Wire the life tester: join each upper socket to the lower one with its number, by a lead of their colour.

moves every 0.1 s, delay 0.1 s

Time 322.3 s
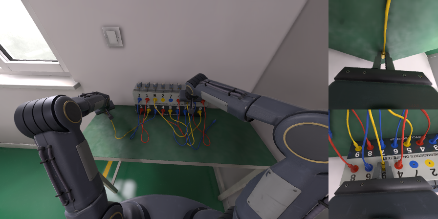C541 R534603377504581559400500506011e564542274 L398635390467582547419500441011e431551295

R501499506501500501500
R501499502500500501500
R501499499500500500500
R500499499500500500500
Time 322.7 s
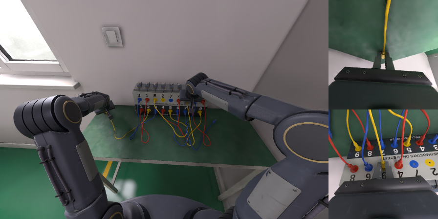C541 R534603377503582557400499506010e565542273 L398635390467582546419500441010e431551294

hold
hold
L500498499
R500499499500500500512 L501493499
L503483497
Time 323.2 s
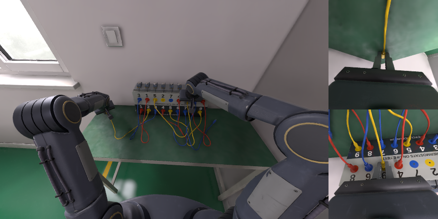C541 R534603376503582557400500506010e565542272 L398635389467582546419500441010e431550294

L508473495500502500500
R500497498 L520468489498506499500
R501494496 L534467483496510498500
R501487491 L546467478494514497500
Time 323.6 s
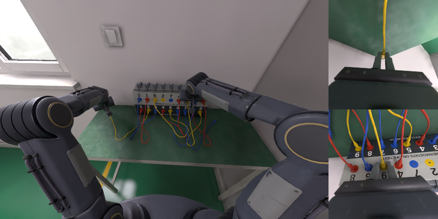C541 R534602376503582557400500506022e565542272 L403625386470583547416500446010e431547288

R505482486500501500520 L554467475494516497500
R519484483500504500500 L557469474494516497500
R536489481500507500500 L560470475494516497500
R552496482500510500500 L561472477495516498500
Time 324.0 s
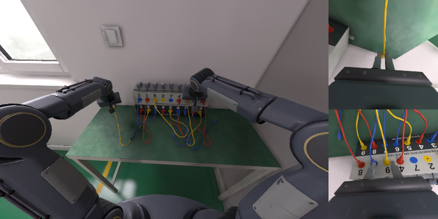C541 R539597371505582557400500510042e567541267 L424611377483588545406500465010e429543275

R559501483500511500500 L561473479496515499500
R563504483500512500500 L563475481498514500500
R562507483500512500500 L565476483500513500500
R549523486500508500500 L564480485502512500500
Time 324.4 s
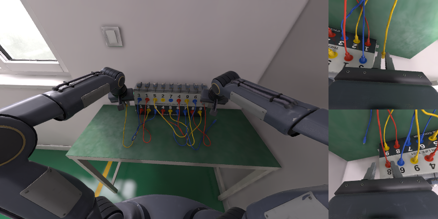C541 R562597364514582555403499525042e574540257 L450601369493590544401500485010e429541269

R536542490500505500500 L565482488503510500500
R524552494 L567484491505509500500
R514549498 L565487495507508500500
R507541501 L562490497508507499500
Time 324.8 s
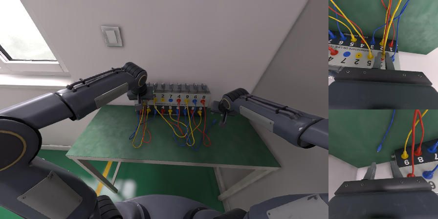C541 R576614361517582554405499531042e576541254 L476594364499587549400500499010e433540269

R503531503 L557494500508505499500
R500518503 L539501508506503499500
R499507501 L521507515503502500500
R499502500 L507507514
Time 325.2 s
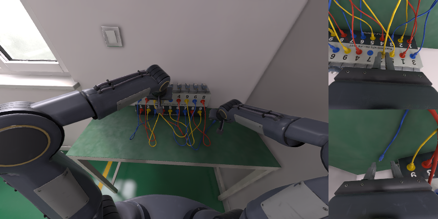C541 R577625362517582554405499531042e575541260 L496593366503582557400500505010e441540274

L502504508501501500500
L499501503
hold
hold
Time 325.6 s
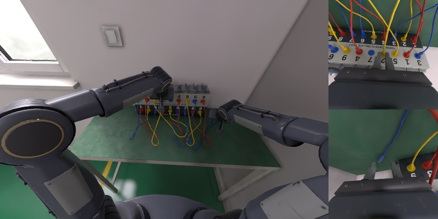C541 R578626362517582554405499531042e575542261 L497595369504582557400500507010e444540277

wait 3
R499499499 L499499499
hold
hold
R499499499
hold
R499500500 L499500499
R500502501 L499503501
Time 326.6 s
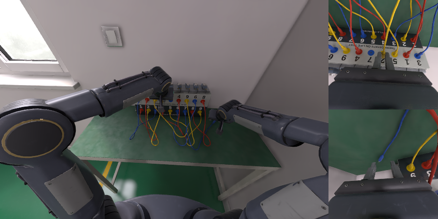C541 R577626362517582554405499531042e575542260 L497595369504582557400500507010e444540277

R501505503 L499506503
R502511507500500499500 L500513506
R503516510 L500518508
R503518512 L500517510
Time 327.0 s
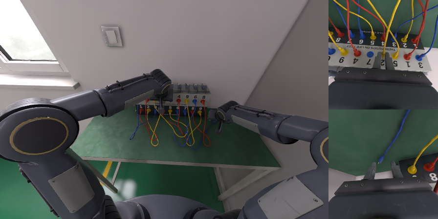C541 R578629364518582554405500531042e574542263 L497599371503582557400500506010e444541278

R503515510 L500511511500500499500
R502510507501501500500 L500504513501500499500
R501505503501501500460 L500501514
R500501501500500500460 L501499516503500500500
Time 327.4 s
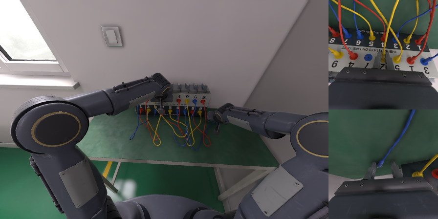C541 R579635368518582555405500532042e573544270 L497603376504582557400500507010e446542282

R500500500500500500460 L501499518505499500500
R500500500500500500463 L500499518506500500500
L500499516
R499501501 L500499512503500499500
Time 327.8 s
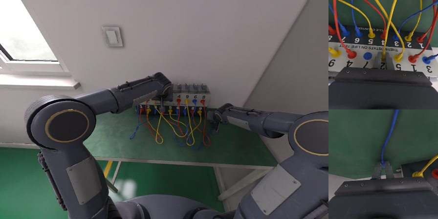C541 R579635369518582555405500532011e573544272 L498603380503581559400500506011e449543285

L500499507501500499500
L499500503500500499500
L499500500500500499500
L500500499500500500500
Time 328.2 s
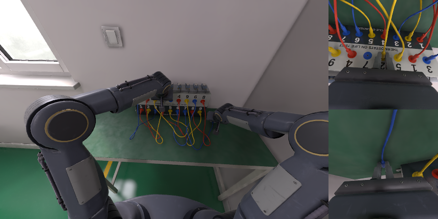C541 R579635368518582555405500532011e573544271 L498603379504582557400500506010e448543285

hold
hold
R500500498
R501498494 L500500500500500500511
R502493486
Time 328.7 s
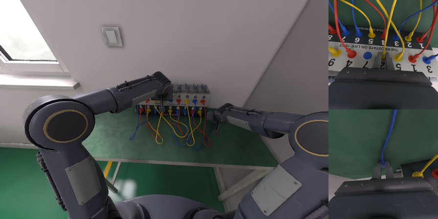C541 R579635368518582555405500532011e573544271 L498603379504582557400500506010e448543284

R503487479
R501480470500499500500 L499498498
R499477464500497500500 L499494495
R497474458500496500500 L498486489499501500500
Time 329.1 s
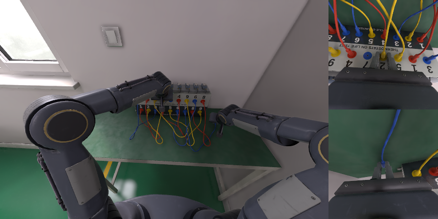C541 R580630360518582555405500531011e575542261 L497603379503582557400500506021e448543284

R495473457500496500500 L495481483
R492472456500495499500 L484481474496501500500
R490473457499495499500 L471486465492502500500
R481473466499495500500 L459491459489503501500
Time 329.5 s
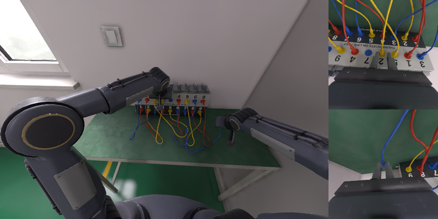C541 R578620343515581556403500525011e580542239 L495597373504583555400500507021e444541279

R470472478499494500500 L453495457488503501500
R460471488500494500500 L449496455490504501500
R455473495500494500500 L448495454493504501500
R451474500500494500500 L447494454497504501500
